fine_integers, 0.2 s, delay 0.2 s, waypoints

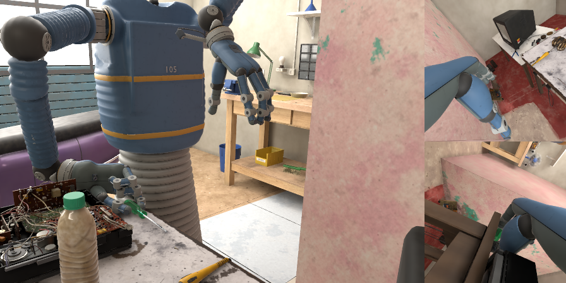R 481 -382 19, 98 2 -19, -3 100 0, 6, tips 27 53 197, 30 99 199, 11 71 102, -18 61 94. L 593 -95 285, 0 0 -100, -100 0 0, 154, tips 26 17 196, 37 -167 198, 7 -168 200, -22 -169 194. Camera 1344 -842 464, -72 64 -25, 66 75 2
48111,-38237,1871,-210,17621,195,604,2692,5327,19700,2953,9939,19922,1120,7103,10174,-1822,6088,9443,59310,-9470,28533,22203,-22222,-48,15360,2643,1729,19639,3711,-16705,19850,706,-16766,19956,-2207,-16854,19367

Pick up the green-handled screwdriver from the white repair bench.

49275,-38833,7600,-536,19533,231,33,2799,6310,19452,3084,8946,19664,1119,7105,10162,-1825,6082,9450,59317,-9498,28590,22203,-22214,-13,15360,2643,1729,19639,3711,-16705,19850,706,-16766,19956,-2207,-16854,19367
